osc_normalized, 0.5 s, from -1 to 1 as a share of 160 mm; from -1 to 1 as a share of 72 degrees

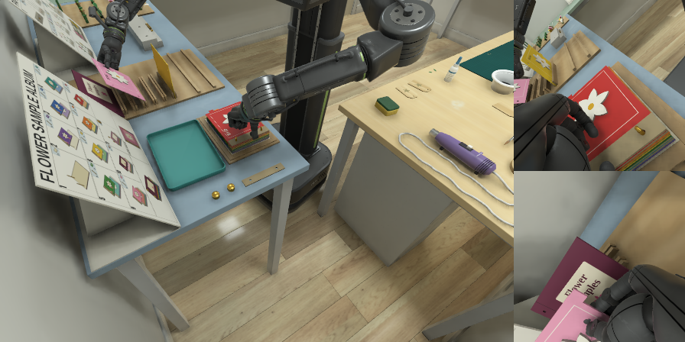R 625 -242 904, 38 92 -4, 58 -27 -77, 0, tips 12 35 103, 20 41 105, 5 43 105, -8 36 47, -19 35 43. L 468 231 851, 0 0 -100, 17 98 0, 18, tips 14 -18 91, 14 -61 92, 5 -37 62, -8 -34 55, -18 -33 50. Base. Camera 845 656 1368, -45 -46 -77, -72 69 1

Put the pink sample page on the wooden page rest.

[-0.006, 0.003, -0.163, -0.007, -0.019, -0.018, 1.00, -0.014, -0.043, 0.051, 0.009, 0.022, 0.015, 0.000, 0.027, 0.033, 0.000, 0.000, 0.000, 0.000, 0.000, 0.000, 0.000, 0.000, 0.000, 0.000, 0.000, 0.000, 0.55, 0.000, 0.000, 0.000, 0.000, 0.000, 0.000, 0.000, 0.000, 0.000, 0.000, 0.000, 0.000, 0.000, 0.000, 0.000, 0.000, 0.000, 0.000]
